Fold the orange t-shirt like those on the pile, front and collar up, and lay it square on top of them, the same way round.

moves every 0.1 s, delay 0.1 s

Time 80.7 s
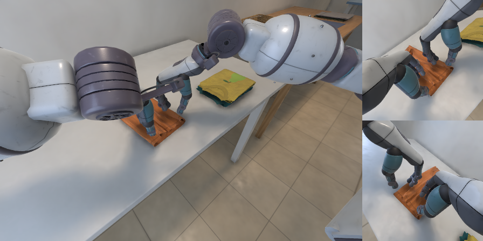C545 R494584350494599487408500538030t521533654i530583654m506583655e633554333 L476587331513599506540501408039t521471653i530412655m506412655e372535261 E470546

R501505503t500498500i500502500m500502500 L501505503501499500500t500501500i500499500m500499500
R501509504501501501500t501498500i500502500m500502500 L502508505502498501500
R501512504501502502500m500502500 L503511505502498501500t500502500m500499500
R502514503501502502500t500497500i500503500m500503500 L504512504502497501500
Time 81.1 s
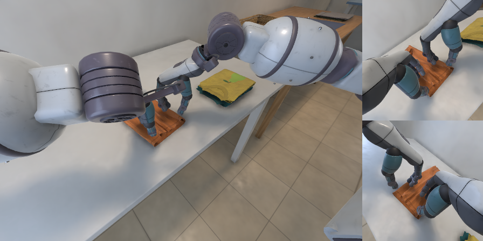C545 R494586350494599487408500538033t521531654i530585654m506585655e633555332 L477588332513599507540501409040t521472653i530412655m506412655e372536262 E470546

R502513503501502502500i500502500m500502500 L502513503502497501500
R501514502501501502500t500497500i500503500m500503500 L501513502
R500514501 L501513500501499501500
R500514500 L501512500e502504502
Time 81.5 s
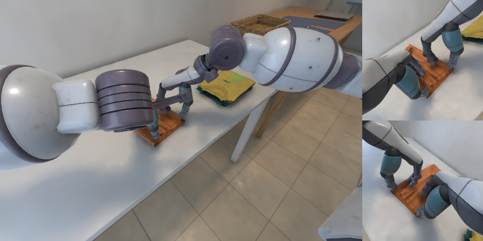C545 R494592352491599489409496541039t521528654i530588654m506588655e636555330 L478594334511599510544505410042t521473653i530412655m506411655e374540265 E470546

R500511500 L500511500e502504501
R500508501 L499508500e501502500
R500505500 L500505499
R500502500 L500501500
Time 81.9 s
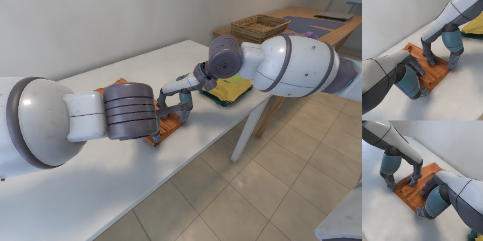C545 R494597352491599489409496541042t521527654i530589655m506590655e636556329 L478599334510599511544505410042t521473653i530412655m506411655e375542265 E470546

hold
hold
R500501500 L500501500
R500502500 L500502500
R499503499 L500503501
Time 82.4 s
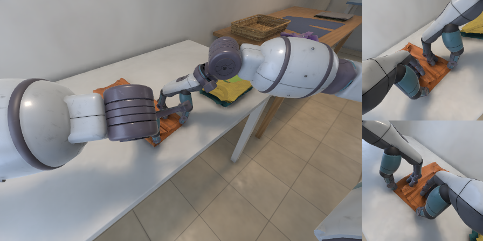C545 R494598352491599489409496541042t521527654i530589655m506590655e636556329 L478599334510599511544505410042t521473653i530412655m506411655e375542265 E470546

R499503499 L501503501
R499504499 L501504500
R500504500 L500504500
R500504500 L500504500
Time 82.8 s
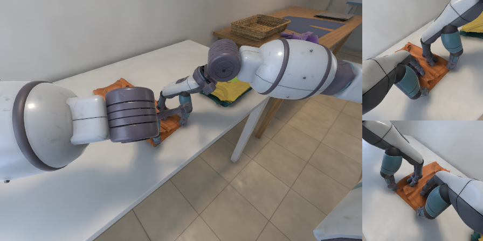C545 R494599352491599489409496541042t521527654i530589655m506590655e636557329 L478600334510599511544505410041t521473653i530411655m506411655e375543265 E470546

R500503500
R500504500t500499500
Lt501500501
Lm501499499
hold
L500504501t501501500
